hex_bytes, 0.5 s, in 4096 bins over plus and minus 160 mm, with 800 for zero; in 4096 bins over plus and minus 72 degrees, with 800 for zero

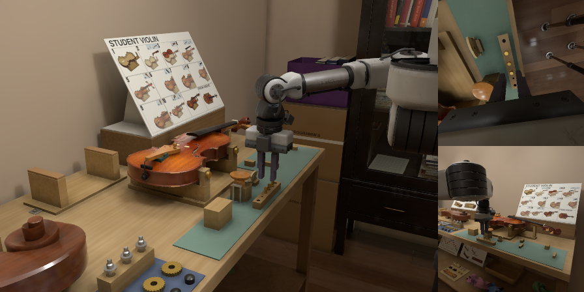R 125 406 949, 0 100 0, 88 0 -48, 22. Base. Camera 464, 0 33 95, 100 0 0

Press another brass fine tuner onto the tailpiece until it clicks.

7F57FF8E77FE800809CDD800800800
